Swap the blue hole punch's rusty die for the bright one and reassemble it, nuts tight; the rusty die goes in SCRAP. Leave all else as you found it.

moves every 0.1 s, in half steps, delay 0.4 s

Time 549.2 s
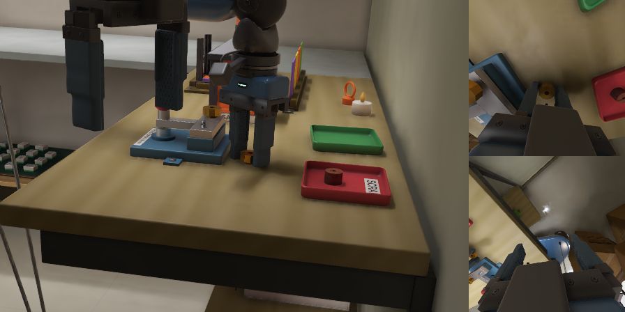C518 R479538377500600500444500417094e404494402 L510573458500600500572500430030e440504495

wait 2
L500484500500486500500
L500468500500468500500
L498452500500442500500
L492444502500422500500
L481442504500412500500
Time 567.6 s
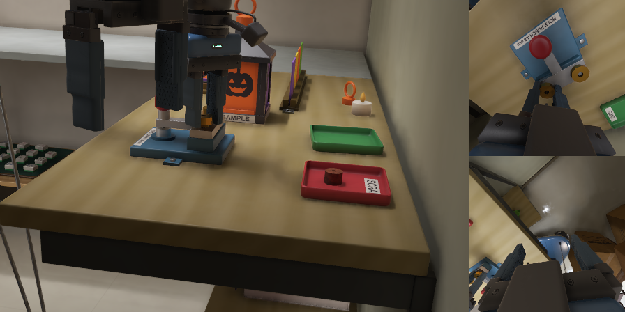C518 R479538377500600500444500417094e404494402 L492560461500600500583500555029e425507503

L500500500500610500500
L500500500498610500500
L502500500498608500500
L502500500500608500500
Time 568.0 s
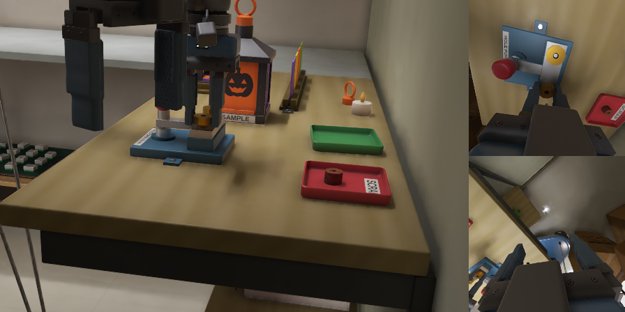C518 R479538377500600500444500417094e404494402 L492561461500600500597500476029e424507503

L502500500500608500500
L502500500500608500500
L502500500498610500500
L502500498498610500500
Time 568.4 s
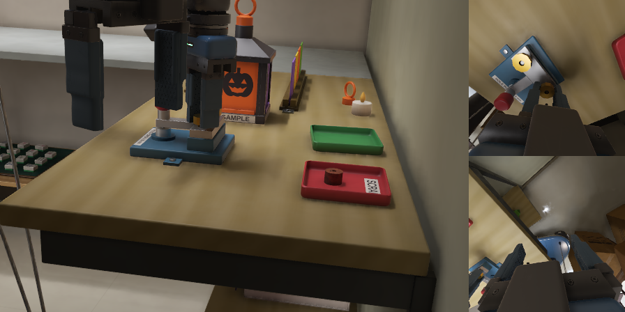C518 R479538377500600500444500417094e404494402 L491561461500600500547500412029e424507504

L502500498500608500500
L502500498498608500500
L502500498498608500500
L502500498498610500500
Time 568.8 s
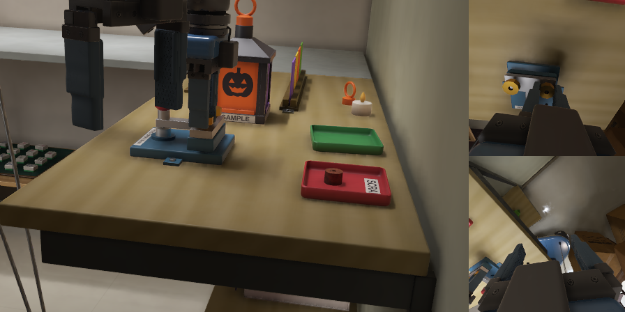C518 R479538378500600500444500417094e404494402 L491561461500600500466500406029e424507504

L501500496498610500500
L501500496500608500500
L499500496500608500500
L499500496500610500500
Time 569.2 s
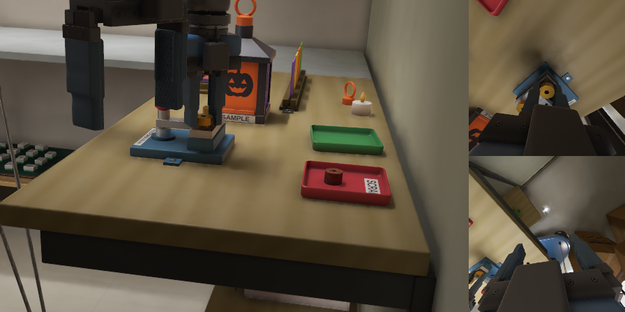C518 R479538378500600500444500417094e404494402 L492561461500600500407500462029e424507504

L499500496500610500500
L499500496500608500500
L498500498500608502500
L498500498500602502510
